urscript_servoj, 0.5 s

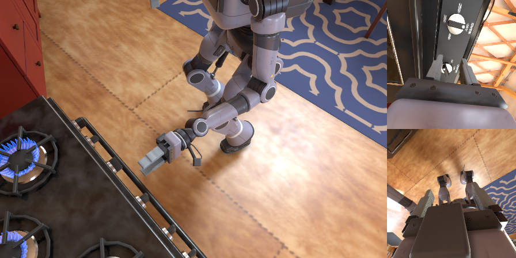R joints 116 9 -89 97 -64 92 -91, 341 8 1027, 0 0 -100, 0 -100 0, 94. L joints -2 17 17 95 146 9 142, 527 502 829, 93 38 3, -4 3 100, 42. Torso joints 309. Camera 525 895 1640, -19 -49 -85, -94 35 0
servoj([2.0192, 0.1603, -1.5523, 1.6997, -1.1203, 1.6007, -1.5914]) # right
rq_move(0) # right
servoj([-0.0399, 0.2912, 0.3053, 1.6563, 2.5555, 0.1542, 2.4825]) # left
rq_move(141) # left
set_torso([0.309])

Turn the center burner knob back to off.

servoj([0.0863, 0.0818, 0.3230, 1.6291, 2.6721, 0.1520, 2.6181]) # left
